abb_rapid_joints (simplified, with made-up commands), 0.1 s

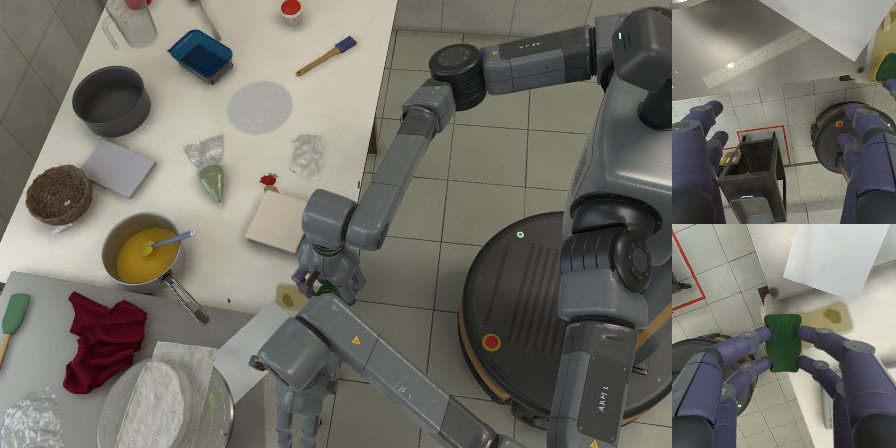R joints 76 -12 -78 79 70 -92 95, 532 319 718, 5 15 -99, 99 -14 3, 32, tips 22 -26 176, 22 26 176, -22 27 176, -22 -27 176. L joints -47 78 63 119 90 -107 110, 462 544 804, 0 0 -100, 0 -100 0, 151, tips 22 88 176, 22 -88 176, -22 -88 176, -22 88 176. Torso joints 373. Camera 230 742 1952, 24 -41 -88, -93 -34 -10
T_ROB_R: MoveAbsJ [75.6,-11.7,-78.4,78.7,70.3,-92.5,94.6], v10, fine, tool0;
T_ROB_R: g_MoveTo 32.2;
T_ROB_R: Set_thumb [22.3,-25.7,176.4];
T_ROB_R: Set_index [22.1,25.7,176.4];
T_ROB_R: Set_middle [-22.1,26.6,176.1];
T_ROB_R: Set_ring [-22.1,-27.0,176.4];
T_ROB_L: MoveAbsJ [-46.9,78.2,63.0,119.3,90.4,-107.4,109.6], v10, fine, tool0;
T_ROB_L: g_MoveTo 151.3;
T_ROB_L: Set_thumb [22.1,87.6,175.9];
T_ROB_L: Set_index [22.1,-87.6,175.9];
T_ROB_L: Set_middle [-22.1,-87.6,175.9];
T_ROB_L: Set_ring [-22.1,87.7,175.9];
Set_torso [372.6];

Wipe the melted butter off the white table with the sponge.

T_ROB_R: MoveAbsJ [74.2,-11.7,-79.6,77.4,69.2,-90.7,93.6], v150, fine, tool0;
T_ROB_R: g_MoveTo 17.2;
T_ROB_R: Set_thumb [22.3,-24.1,176.0];
T_ROB_R: Set_index [22.1,23.2,175.2];
T_ROB_R: Set_middle [-22.1,23.3,175.2];
T_ROB_R: Set_ring [-22.1,-23.6,175.4];
